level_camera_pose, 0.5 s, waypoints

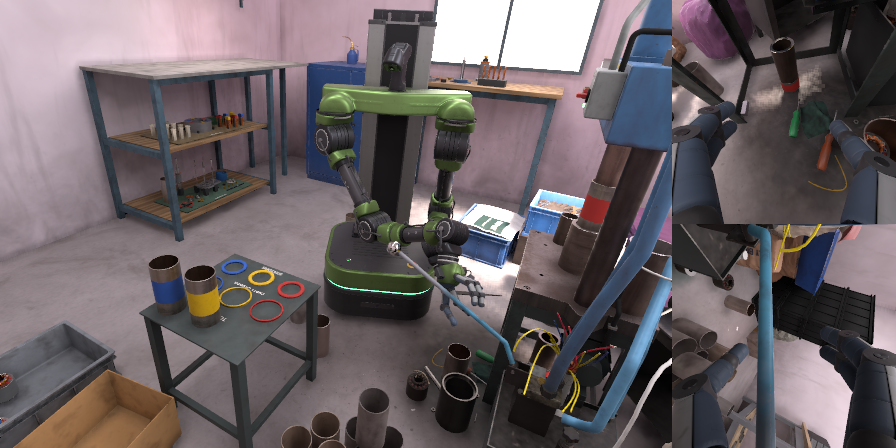R 365 648 807, 15 32 -93, 41 -88 -24, 79, tips 0 -49 146, 12 48 147, -12 47 147. L 530 857 1135, 76 59 -27, -50 28 -82, 104, tips 0 61 146, 12 -61 147, -12 -61 147. Base. Camera 1119, 2 45 89, 100 -4 0
R591662452515532407541412476079t500500500i500500500m500500500 L633714534576559473450528418104t500500500i500500500m500500500 B500500500

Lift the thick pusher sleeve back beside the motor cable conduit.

R603647445515532407541412476070 L662727516579561498480522404084t500489500i500510500m500511500 B500500499
